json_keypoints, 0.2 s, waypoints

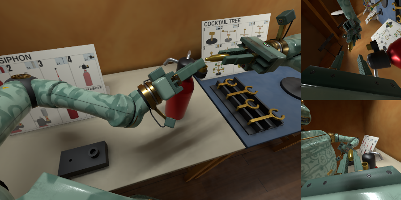R 476 -100 1203, -43 90 2, 90 43 0, 16. L 433 -24 1192, 66 -70 29, 63 31 -71, 42. Base. Camera 131 17 1398, 62 15 -77, 24 -97 0
{"right": {"points": [527.4, -208.8, 1200.4, 459.9, -107.9, 1202.9, 492.8, -92.5, 1202.8]}, "left": {"points": [354.1, 59.3, 1157.3, 453.0, -14.5, 1169.5, 413.3, -33.9, 1213.7]}, "base": [0.0, 0.0, 0.000]}

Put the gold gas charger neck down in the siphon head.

{"right": {"points": [531.5, -193.4, 1235.0, 471.6, -89.6, 1222.4, 490.1, -80.9, 1223.2]}, "left": {"points": [347.9, 106.4, 1154.1, 447.4, 32.3, 1159.9, 407.1, 9.2, 1203.8]}}
